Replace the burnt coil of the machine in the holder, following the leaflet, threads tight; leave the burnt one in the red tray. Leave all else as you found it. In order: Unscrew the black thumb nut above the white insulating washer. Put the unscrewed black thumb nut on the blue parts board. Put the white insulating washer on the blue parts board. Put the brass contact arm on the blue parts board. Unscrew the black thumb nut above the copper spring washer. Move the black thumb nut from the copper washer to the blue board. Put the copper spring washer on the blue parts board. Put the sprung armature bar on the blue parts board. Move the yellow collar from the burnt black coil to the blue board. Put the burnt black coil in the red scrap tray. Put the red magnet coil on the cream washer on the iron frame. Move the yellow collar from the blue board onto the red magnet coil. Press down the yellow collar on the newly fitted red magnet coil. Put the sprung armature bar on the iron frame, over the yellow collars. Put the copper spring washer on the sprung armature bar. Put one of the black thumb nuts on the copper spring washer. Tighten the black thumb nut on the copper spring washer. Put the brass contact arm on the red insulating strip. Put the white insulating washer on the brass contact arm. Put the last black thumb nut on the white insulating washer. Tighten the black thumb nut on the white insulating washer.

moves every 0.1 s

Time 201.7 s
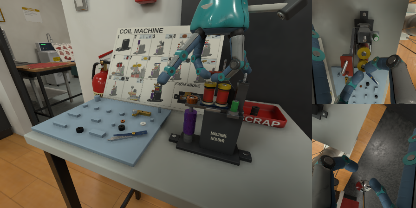C525 R587497278500600500575500434030t500479611i594500611m500522611r407500611e626440217 L524520312501600500541500409004t500509610i593500611m500491609r404500609e453473319 E522524

Lt500500501i502500498m500499501r500500501
Li502500498
Li503500498
hold
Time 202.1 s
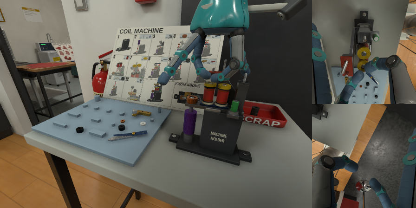C525 R587497278500600500575500434030t500479611i594500611m500522611r407500611e626440217 L524520312501600500541500409006t500510611i592500612m500490611r405500609e453473319 E522524

Li503500497m500499501
Li504500497
L500500500
hold
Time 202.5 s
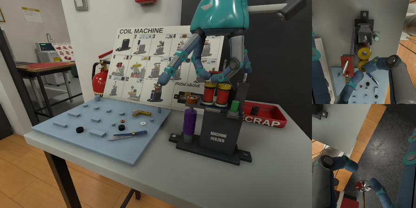C525 R587497278500600500575500434030t500479611i594500611m500522611r407500611e626440217 L524520312501600500541500409007t500510611i596500609m500490611r404500609e453473319 E522524

L499501499
L499502499
L499502499
L500502499
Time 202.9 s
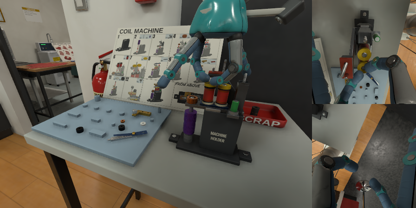C525 R587497278500600500575500434030t500479611i594500611m500522611r407500611e626440217 L524521312501600500541500409007t500510611i596500609m500490611r404500609e453473319 E522524

L500502499
L500503499
L500504499
L500505499
L500507499t500501501
L500508499
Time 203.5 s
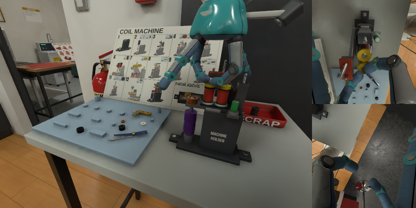C525 R587497278501600500575500434030t500479611i594500611m500522611r407500611e626440218 L524522312501600501541500409007t500510610i596500609m500489610r404500609e453474319 E522524

L500509499t500500501m500501500
L500510499t500497499i497500502m500505498r502500502
L500510499t500494497i495500504m500510495r505500504
L500511499t500494497i495500504m500511494
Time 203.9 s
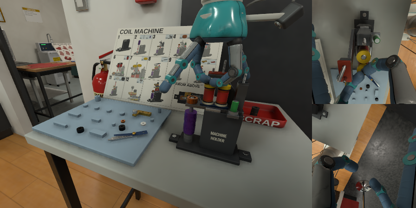C525 R587497278501600500575500434030t500479611i594500611m500522611r407500611e626440218 L525523312501600500541500409001t500507607i593500611m500493606r407500611e453474319 E522524

L499511500t500498500i495500504m500505499r505500504
L499511501t500501503i495500504m500499503r505500504
L498512502m500498504
L500499501500500500500
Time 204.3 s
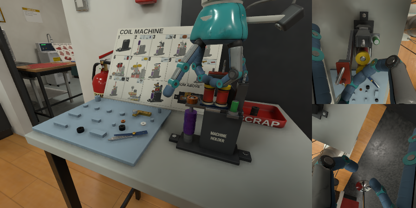C525 R587497278501600500575500434030t500479611i594500611m500522611r407500611e626440218 L525523312502600501541500409000t500506606i588500615m500495604r412500615e453475319 E522524

L499499501500500501500r501500500
L499501501i500500499r500500499
Lt500500501i501500499r499500499
hold
Lm500500501
L498500500
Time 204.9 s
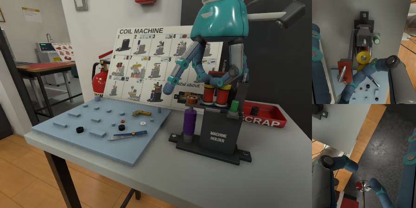C525 R587497278500600500575500434030t500479611i594500611m500522611r407500611e626440217 L525522312501600501541500409000t500507608i588500615m500495607r412500615e453474319 E522524

L498490501499499501500t500502502i502500499m500497502r498500499
L497477501t500506503i505500496m500493504r495500496
L491468501500500500500t500509502i507500495m500490503r493500494
L481466502i506500495m500491503r494500495
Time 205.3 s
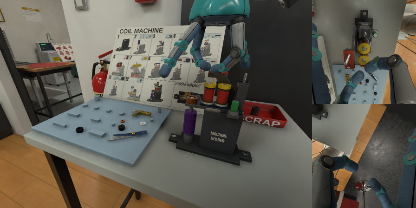C525 R587497278500600500575500434030t500479611i594500611m500522611r407500611e626440217 L523514312500600500541500409009t500512610i592500612m500489610r408500612e452470319 E522524

L466480505
L454498507
L451516508500501500500
L455527507500503500500
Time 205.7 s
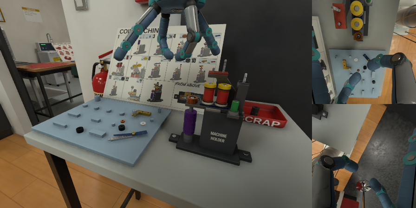C525 R587497278500600500575500434030t500479611i594500611m500522611r407500611e626440217 L505513315501600500541500409019t500516611i596500608m500484611r404500608e434469321 E522524

L462536506500504500500
L468542505500505500500
L476544503500505500500
L484542502500504500500
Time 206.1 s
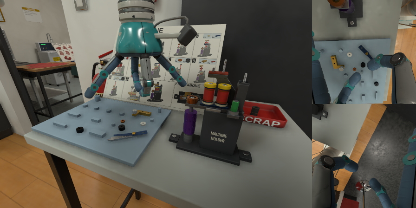C525 R587497278500600500575500434030t500479611i594500611m500522611r407500611e626440217 L491531317501600500534500406019t500516611i596500608m500484611r404500608e419479320 E522524

L490537501500504500500
L495531500
L497525500500501500500
L499519499
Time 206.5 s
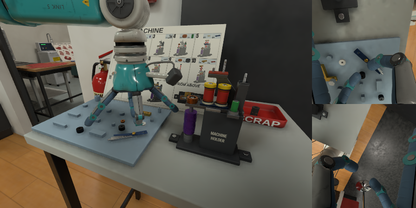C525 R587497278500600500575500434030t500479611i594500611m500522611r407500611e626440217 L488545318500600500530500405019t500516611i596500608m500484611r404500608e416487319 E522524

L500510499
hold
L500499499
hold
hold
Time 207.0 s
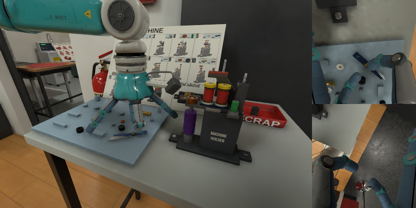C525 R587497278500600500575500434030t500479611i594500611m500522611r407500611e626440217 L488548318500600500530500405019t500516611i596500608m500484611r404500608e416488319 E522524

L500499499500501500500
L500500499500502500500
L500502499
L500503499
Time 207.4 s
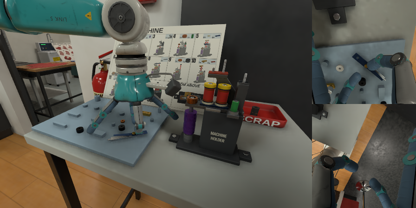C525 R587497278500600500575500434030t500479611i594500611m500522611r407500611e626440217 L488549318500600500528499404019t500516611i596500608m500484611r404500608e417489319 E522524

L500504499
L500504499
L500504500
L499504500
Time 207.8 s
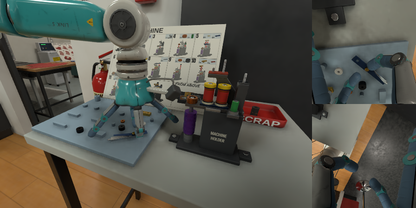C525 R587497278500600500575500434030t500479611i594500611m500522611r407500611e626440217 L488551318500600500529499404019t500516611i596500608m500484611r404500608e417490319 E522524

L499504499
L500504499
L500504499
L500503499
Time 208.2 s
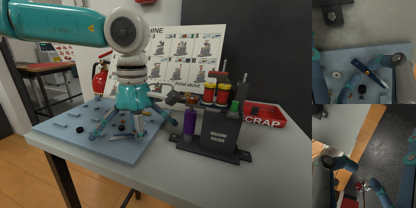C525 R587497278500600500575500434030t500479611i594500611m500522611r407500611e626440217 L488554318500600500529499404019t500516611i596500608m500484611r404500608e417491318 E522524

L500501499
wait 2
Lt500495501m500505500
hold
Lt500495500m500505500
